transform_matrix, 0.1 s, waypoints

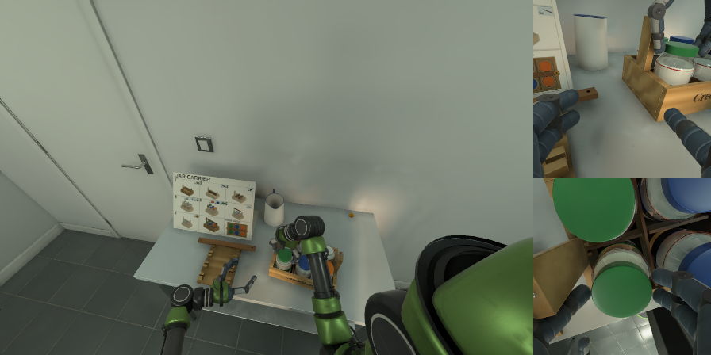R 455 -233 126, -4 1 -100, -73 -68 2, 61, tips 0 -40 145, 12 38 147, -12 39 147. L 470 -62 81, 49 -85 -21, -87 -50 0, 85, tips 0 52 145, 12 -51 147, -12 -51 147. Base. Head -20 41. Camera 112 -29 878, 71 -26 -66, -34 -94 0
right matrix: 0.678 -0.735 -0.036 0.455 -0.735 -0.678 0.010 -0.233 -0.032 0.020 -0.999 0.126; gripper: 0.061; thumb: 0.000 -0.040 0.145; index: 0.012 0.038 0.147; middle: -0.012 0.039 0.147
left matrix: 0.103 -0.867 0.488 0.470 -0.179 -0.498 -0.848 -0.062 0.978 0.000 -0.207 0.081; gripper: 0.085; thumb: 0.000 0.052 0.145; index: 0.012 -0.051 0.147; middle: -0.012 -0.051 0.147
base: 0.000 0.000 0.000
head: -0.348 0.713

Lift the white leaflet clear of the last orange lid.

right matrix: 0.678 -0.735 -0.033 0.455 -0.735 -0.678 0.009 -0.233 -0.029 0.019 -0.999 0.127; gripper: 0.066; thumb: 0.000 -0.042 0.146; index: 0.012 0.041 0.147; middle: -0.012 0.041 0.147
left matrix: 0.105 -0.863 0.494 0.470 -0.178 -0.505 -0.845 -0.062 0.978 0.001 -0.206 0.082; gripper: 0.086; index: 0.012 -0.052 0.147
